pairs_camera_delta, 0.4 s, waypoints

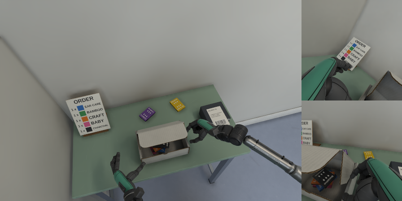R 180 161 868, -56 60 57, -24 -78 58, 23, tips 15 20 124, 15 73 126, 7 43 74, -10 40 66, -21 39 59. L -88 252 802, 27 -52 81, 95 29 -13, 96, tips 15 12 123, 21 -104 125, 4 -106 125, -12 -107 122, -27 -101 104. Base. Camera 933, -8 -58 -81

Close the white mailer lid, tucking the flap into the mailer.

R: position x=-7 y=+7 z=+11 grip=-1 thumb thumb_x=+0 thumb_y=+0 thumb_z=+0 index index_x=+0 index_y=+1 index_z=-1 middle middle_x=+0 middle_y=+0 middle_z=+0 ring ring_x=+0 ring_y=+0 ring_z=+0 little little_x=+0 little_y=+0 little_z=+0 | L: position x=-16 y=-43 z=-36 rotation rx=-1.5 ry=-8.8 rz=+11.0 grip=-31 thumb thumb_x=+0 thumb_y=-23 thumb_z=+1 index index_x=+0 index_y=+17 index_z=+0 middle middle_x=+0 middle_y=+18 middle_z=+0 ring ring_x=+0 ring_y=+17 ring_z=+0 little little_x=+0 little_y=+18 little_z=+5 | base forward=+0 left=+0 turn_left=+0.0
